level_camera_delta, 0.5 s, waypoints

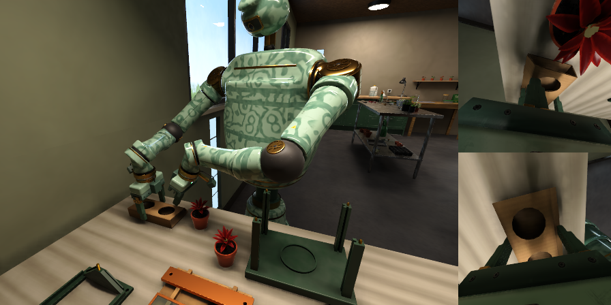R -272 428 630, 4 100 9, 38 -10 92, 88. L -185 403 630, -39 91 15, -36 0 -93, 0. Base. Camera 461, 0 33 94, 100 0 0

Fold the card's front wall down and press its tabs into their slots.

R499501498500500500484 L500500500500500500501 B500500500
